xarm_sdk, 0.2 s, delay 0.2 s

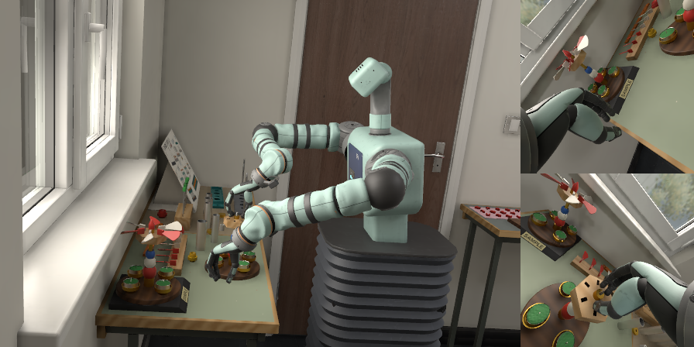R 462 58 178, 5 3 -100, 99 -14 5, 21, tips 13 23 104, 20 59 105, 6 55 105. L 499 377 113, 0 0 -100, -91 42 0, 19, tips 13 -24 105, 20 -55 105, 5 -55 105. Base. Camera 532 1634 689, -8 -97 -23, -99 6 9
right.set_servo_cartesian([461.9, 58.1, 178.3, 177.3, -1.8, 82.1])
right.set_gripper_position(221)
right.move_thumb(12.7, 23.0, 104.2)
right.move_index(20.4, 58.8, 105.4)
right.move_middle(5.5, 54.5, 105.1)
left.set_servo_cartesian([499.2, 377.1, 113.2, -179.9, 0.3, -115.1])
left.set_gripper_position(198)
left.move_thumb(12.8, -23.8, 104.8)
left.move_index(19.8, -55.4, 105.4)
left.move_middle(5.5, -54.9, 105.2)
base.move(0.0, 0.0, 0.0)

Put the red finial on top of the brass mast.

right.set_servo_cartesian([461.9, 58.4, 179.8, 177.3, -1.8, 82.1])
right.set_gripper_position(265)
right.move_thumb(12.6, 20.4, 104.4)
right.move_index(20.4, 58.5, 105.4)
right.move_middle(5.5, 58.2, 105.6)
left.set_servo_cartesian([499.1, 377.0, 113.3, -180.0, 0.2, -115.3])
left.set_gripper_position(199)
left.move_thumb(13.0, -23.7, 104.8)
left.move_index(19.8, -55.5, 105.6)
left.move_middle(5.5, -55.1, 105.5)
base.move(0.0, -0.1, 0.0)
